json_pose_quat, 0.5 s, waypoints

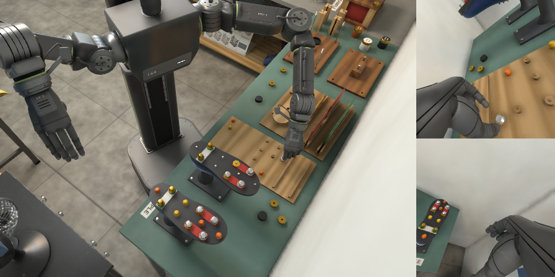R 434 -367 476, 0 0 -100, 100 0 0, 81, tips 13 -10 103, 18 89 104, 3 90 105, -11 90 102, -24 88 86. L 558 244 55, 0 0 -100, -72 69 0, 17, tips 12 -18 105, 13 -60 105, 6 -36 62, -8 -34 56, -18 -33 50. Base. Camera 891 -315 1015, -47 30 -83, 52 85 2
{"right": {"position": [0.434, -0.367, 0.476], "rotation": [0.001, -0.707, -0.707, 0.000], "gripper": 0.081, "thumb": [0.013, -0.010, 0.103], "index": [0.018, 0.089, 0.104], "middle": [0.003, 0.090, 0.105], "ring": [-0.011, 0.090, 0.102], "little": [-0.024, 0.088, 0.086]}, "left": {"position": [0.558, 0.244, 0.055], "rotation": [0.002, 0.393, -0.919, 0.000], "gripper": 0.017, "thumb": [0.012, -0.018, 0.105], "index": [0.013, -0.060, 0.105], "middle": [0.006, -0.036, 0.062], "ring": [-0.008, -0.034, 0.056], "little": [-0.018, -0.033, 0.050]}, "base": [0.000, 0.000, 0.000]}

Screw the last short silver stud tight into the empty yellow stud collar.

{"right": {"rotation": [0.002, -0.707, -0.707, 0.000]}, "left": {"position": [0.560, 0.242, 0.021], "middle": [0.006, -0.037, 0.062]}}
